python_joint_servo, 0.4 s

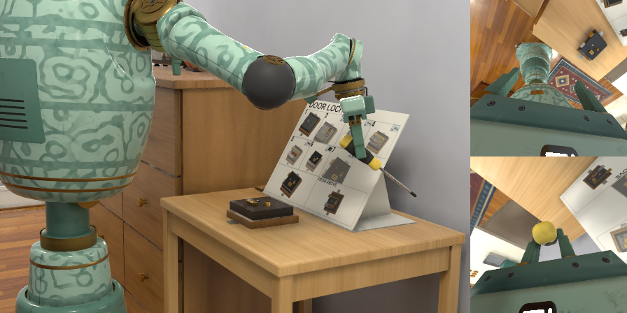R joints -39 60 50 114 100 -116 -76, 277 -587 1000, 10 -18 -98, 91 41 2, 33. L joints 81 10 -61 111 146 -140 144, 330 -19 1143, -12 -16 -98, -16 -97 18, 110. Torso joints 390. Base. Camera -1076 -1072 1237, 85 50 -18, 51 -86 1
right.servo_j([-0.676, 1.055, 0.877, 1.987, 1.749, -2.028, -1.331])
right.gripper.move(0.033)
left.servo_j([1.411, 0.169, -1.068, 1.939, 2.546, -2.448, 2.505])
left.gripper.move(0.110)
torso.move(0.390)
base.move(0.000, 0.000, 0.000)

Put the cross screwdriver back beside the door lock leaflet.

right.servo_j([-0.612, 0.668, 0.815, 2.000, 1.120, -1.419, -2.298])
right.gripper.move(0.000)
left.servo_j([1.414, 0.170, -1.069, 1.939, 2.549, -2.448, 2.506])
torso.move(0.389)
